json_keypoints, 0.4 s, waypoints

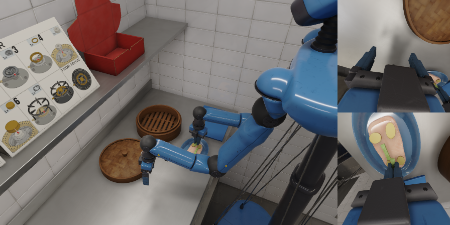R 455 68 70, 0 -1 -100, 100 8 -1, 6. L 479 446 121, 4 2 -100, 50 -87 0, 94. Base. Camera -106 946 1155, 51 -57 -64, -75 -66 -1
{"right": {"points": [455.1, 69.3, 189.6, 441.3, 67.2, 69.6, 467.7, 69.4, 69.5]}, "left": {"points": [473.7, 442.9, 240.8, 507.1, 396.3, 121.0, 450.1, 495.0, 121.0]}, "base": [0.0, 0.0, 0.000]}

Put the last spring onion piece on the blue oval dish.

{"right": {"points": [460.5, 108.3, 190.2, 447.5, 104.6, 70.3, 472.3, 111.4, 70.2]}, "left": {"points": [473.9, 443.1, 240.7, 507.3, 396.5, 120.9, 450.3, 495.2, 120.8]}}
